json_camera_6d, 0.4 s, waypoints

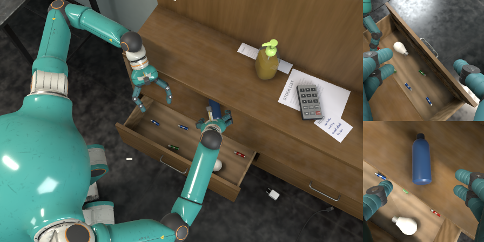R 127 -11 1439, 13 -32 94, 96 -21 -21, 81, tips 0 -50 145, 12 48 147, -12 48 147. L -93 -63 1340, 31 83 46, -94 35 -1, 79, tips 0 49 145, 12 -47 147, -12 -47 147. Camera 1737, -3 -40 -92
{"right": {"position": [0.127, -0.011, 1.439], "rotation": [-0.261, -0.924, -0.279, 0.956, -0.208, -0.207], "gripper": 0.081, "thumb": [0.000, -0.050, 0.145], "index": [0.012, 0.048, 0.147], "middle": [-0.012, 0.048, 0.147]}, "left": {"position": [-0.093, -0.063, 1.340], "rotation": [0.175, 0.429, -0.886, -0.936, 0.353, -0.014], "gripper": 0.079, "thumb": [0.000, 0.049, 0.145], "index": [0.012, -0.047, 0.147], "middle": [-0.012, -0.047, 0.147]}}

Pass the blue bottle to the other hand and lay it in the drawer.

{"right": {"position": [0.133, -0.016, 1.476], "rotation": [-0.261, -0.924, -0.279, 0.956, -0.208, -0.206], "gripper": 0.071, "thumb": [0.000, -0.044, 0.145], "index": [0.012, 0.043, 0.147], "middle": [-0.012, 0.043, 0.147]}, "left": {"position": [-0.093, -0.063, 1.340], "rotation": [0.186, 0.421, -0.888, -0.931, 0.364, -0.023], "gripper": 0.079, "thumb": [0.000, 0.048, 0.146], "index": [0.012, -0.047, 0.147], "middle": [-0.012, -0.047, 0.147]}}
